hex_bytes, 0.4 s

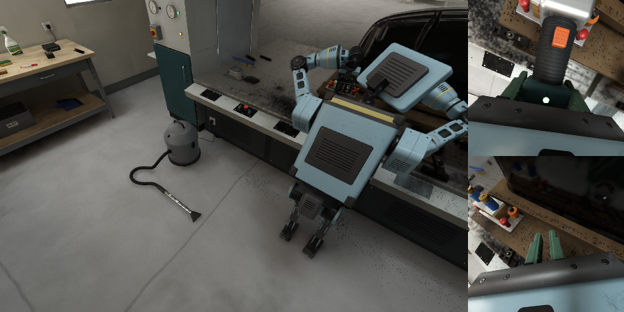R 994 685 1327, -6 61 79, 100 1 6, 14. L 710 665 1356, 13 95 27, 90 0 -44, 70. Base. Camera 1046, 1 70 72, 100 -1 0

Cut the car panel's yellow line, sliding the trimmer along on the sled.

800800800800800800DF78317FC82D80180F819742800800800
